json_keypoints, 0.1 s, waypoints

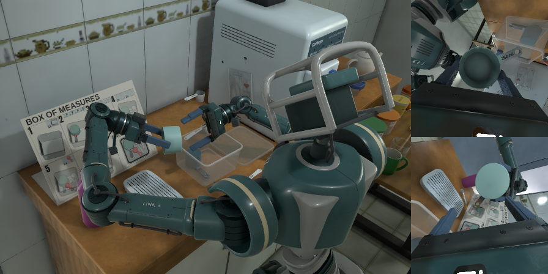R 462 60 219, 7 96 -28, 8 28 96, 110. L 453 163 249, -46 -79 -41, 89 -39 -24, 84. Base. Camera -353 658 956, 62 -51 -59, -59 -80 6
{"right": {"points": [453.3, -55.0, 252.7, 456.6, 41.7, 156.5, 467.5, 77.8, 280.9]}, "left": {"points": [508.2, 257.9, 297.7, 499.0, 142.9, 236.2, 407.0, 183.6, 261.4]}, "base": [0.0, 0.0, 0.000]}

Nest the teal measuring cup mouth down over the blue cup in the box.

{"right": {"points": [445.6, -49.4, 240.5, 447.0, 67.3, 170.3, 448.2, 73.5, 299.2]}, "left": {"points": [508.8, 258.6, 297.2, 497.1, 144.6, 236.4, 410.0, 183.2, 260.3]}, "base": [0.0, -0.1, 0.000]}
